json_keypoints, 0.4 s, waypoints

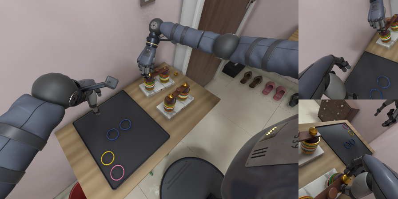R 623 -111 133, 0 0 -100, -32 95 0, 28, tips 15 26 125, 24 68 126, 7 68 125, -10 40 66, -22 40 59. L 539 199 253, 0 0 -100, -90 43 0, 64, tips 15 -7 124, 24 -86 126, 6 -86 126, -10 -40 66, -21 -38 59. Base. Camera 209 222 645, 45 -35 -82, -65 -76 -3
{"right": {"points": [622.6, -111.4, 253.1, 630.4, -134.2, 133.1, 615.3, -88.8, 133.1], "thumb": [14.9, 25.6, 124.8], "index": [24.1, 68.5, 125.7], "middle": [6.6, 68.3, 125.1], "ring": [-9.9, 40.4, 66.1], "little": [-21.9, 39.6, 59.2]}, "left": {"points": [539.4, 199.2, 372.7, 501.4, 217.0, 252.6, 577.6, 181.0, 252.7], "thumb": [14.8, -7.0, 124.5], "index": [23.5, -86.3, 125.6], "middle": [6.3, -86.2, 125.8], "ring": [-9.8, -40.2, 65.7], "little": [-21.2, -38.5, 59.1]}, "base": [0.0, 0.0, 0.000]}

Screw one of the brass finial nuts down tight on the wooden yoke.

{"right": {"points": [622.8, -110.5, 252.4, 626.8, -122.6, 132.4, 619.1, -99.1, 132.4], "thumb": [14.9, 32.5, 123.8], "index": [24.2, 60.5, 124.8], "middle": [6.6, 63.3, 125.1], "ring": [-9.9, 40.4, 65.4], "little": [-20.9, 38.6, 59.2]}, "left": {"points": [539.5, 199.4, 372.2, 501.4, 217.1, 252.2, 577.5, 181.2, 252.3], "thumb": [14.4, -7.3, 124.5], "index": [23.5, -86.5, 125.6], "middle": [6.3, -86.4, 125.8], "ring": [-10.2, -40.2, 65.3], "little": [-20.4, -38.6, 58.3]}}
